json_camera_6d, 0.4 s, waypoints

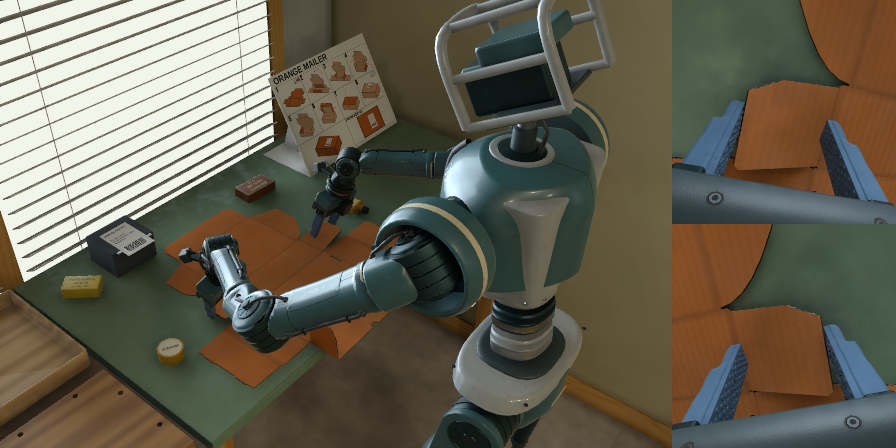R -33 9 1892, -31 74 60, 60 -33 73, 61. L -255 177 1666, -10 59 80, 60 -60 53, 61. Base. Camera 1165, 0 -80 -60
{"right": {"position": [-0.033, 0.009, 1.892], "rotation": [-0.737, -0.584, 0.341, 0.601, -0.333, 0.727], "gripper": 0.061}, "left": {"position": [-0.255, 0.177, 1.666], "rotation": [-0.789, -0.537, 0.297, 0.605, -0.598, 0.526], "gripper": 0.061}, "base": [0.000, 0.000, 0.000]}

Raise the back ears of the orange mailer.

{"right": {"position": [-0.054, -0.007, 1.846], "rotation": [-0.738, -0.583, 0.340, 0.598, -0.331, 0.730], "gripper": 0.060}, "left": {"position": [-0.234, 0.129, 1.665], "rotation": [-0.788, -0.539, 0.297, 0.607, -0.600, 0.522], "gripper": 0.060}, "base": [0.000, 0.000, 0.000]}
